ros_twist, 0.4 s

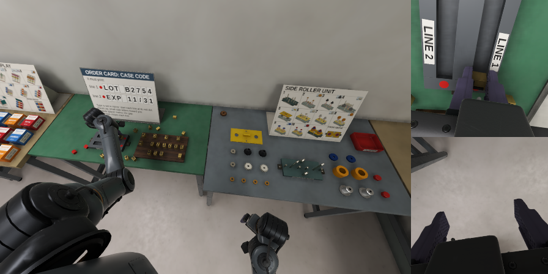R 350 -100 922, 0 0 -100, 0 -100 0, 94. L 219 739 905, 9 6 -99, 81 58 11, 21. Base. Head 42 59. Camera 211 46 1666, 39 35 -85, 67 -74 0

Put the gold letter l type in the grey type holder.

right_twist: {linear: {x: 0.000, y: 0.000, z: 0.000}, angular: {x: 0.00, y: 0.00, z: 0.00}}
right_gripper: {position: 0.094}
left_twist: {linear: {x: 0.007, y: 0.003, z: -0.016}, angular: {x: -0.13, y: 0.18, z: 0.00}}
left_gripper: {position: 0.001}
cmd_vel: {linear: {x: 0.000, y: 0.000}, angular: {z: 0.000}}
head: {pan: 0.00, tilt: 0.00}
